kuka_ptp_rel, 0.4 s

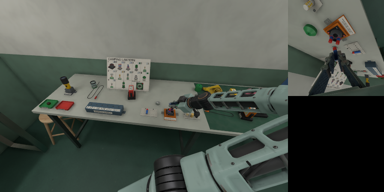R joints 110 47 63 129 -1 8 79, 423 -287 127, 69 9 -72, -48 80 -37, 13. Torso joints 347. Base. Camera -3 103 691, 69 -28 -66, -38 -92 0

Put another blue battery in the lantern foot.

PTP_REL {A1 0.48, A2 6.95, A3 -5.04, A4 -6.40, A5 8.38, A6 7.41, A7 6.91}
GRIP(0.0)
